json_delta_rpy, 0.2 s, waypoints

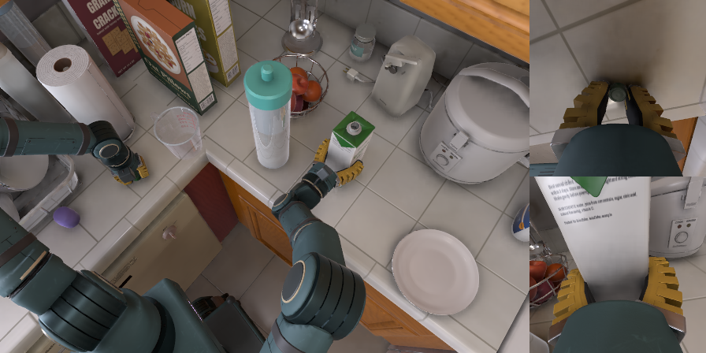R 683 136 1053, 99 13 0, 13 -99 0, 63. L 253 497 951, 0 0 -100, 97 -26 0, 21. Camera 310 -79 1845, 22 34 -91, 77 -63 -5

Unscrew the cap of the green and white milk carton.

{"right": {"position": {"x": -52.7, "y": -1.0, "z": 40.2}, "rotation": {"roll": -5.8, "pitch": -0.9, "yaw": -0.3}, "grip": 0.62}, "left": {"position": {"x": -1.2, "y": 0.5, "z": 15.0}, "rotation": {"roll": 0.0, "pitch": -0.1, "yaw": 0.1}, "grip": 0.54}}
